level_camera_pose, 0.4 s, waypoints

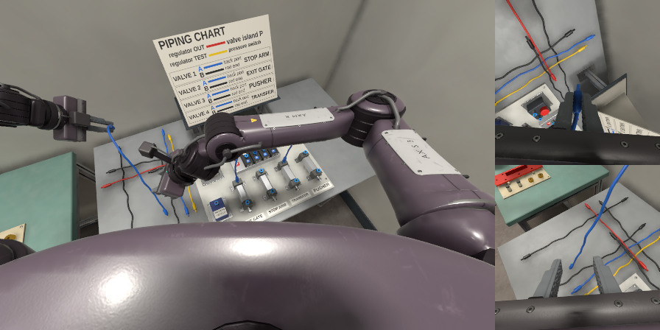R -244 464 192, -72 70 7, 10 0 100, 43. L -440 441 369, 27 85 46, 2 -48 87, 11. Base. Head 0 62. Camera 1564, 0 88 47, 100 0 0
R439616298428570507510500600043 L390610342527585546502452587011 B500500500 E500500

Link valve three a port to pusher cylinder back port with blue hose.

L398594337543577547477459588000 E499500
